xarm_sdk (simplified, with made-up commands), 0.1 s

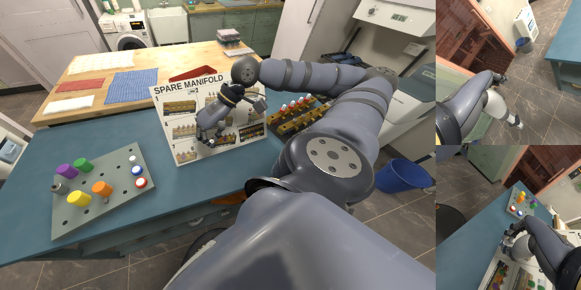R 331 -254 154, 0 1 -100, 34 94 1, 9, tips 15 33 124, 24 56 126, 7 57 125, -10 43 56, -22 42 51. L 297 558 239, 0 0 -100, -88 -48 0, 96, tips 15 12 123, 21 -106 124, 4 -106 125, -13 -107 122, -28 -104 102. Base. Head -45 52. Camera 103 -53 525, 43 -43 -79, -71 -70 0
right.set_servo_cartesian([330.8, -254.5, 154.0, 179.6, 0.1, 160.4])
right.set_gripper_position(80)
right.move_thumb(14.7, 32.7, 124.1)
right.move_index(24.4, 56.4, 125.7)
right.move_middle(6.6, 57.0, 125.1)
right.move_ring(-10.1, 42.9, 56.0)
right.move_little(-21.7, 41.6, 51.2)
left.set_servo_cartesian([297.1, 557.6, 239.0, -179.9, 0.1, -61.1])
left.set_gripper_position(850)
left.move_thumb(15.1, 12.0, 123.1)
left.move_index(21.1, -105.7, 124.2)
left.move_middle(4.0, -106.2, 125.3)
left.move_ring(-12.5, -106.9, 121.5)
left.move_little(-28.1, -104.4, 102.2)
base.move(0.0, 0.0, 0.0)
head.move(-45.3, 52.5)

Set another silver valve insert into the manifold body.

right.set_servo_cartesian([313.5, -305.4, 158.9, 180.1, -0.1, 153.9])
right.set_gripper_position(0)
right.move_thumb(16.5, 44.4, 120.4)
right.move_index(23.1, 50.1, 123.9)
right.move_middle(6.3, 52.3, 122.9)
right.move_ring(-10.2, 43.2, 55.8)
right.move_little(-21.2, 41.2, 51.6)
left.set_servo_cartesian([297.0, 557.8, 239.0, -179.9, 0.1, -61.1])
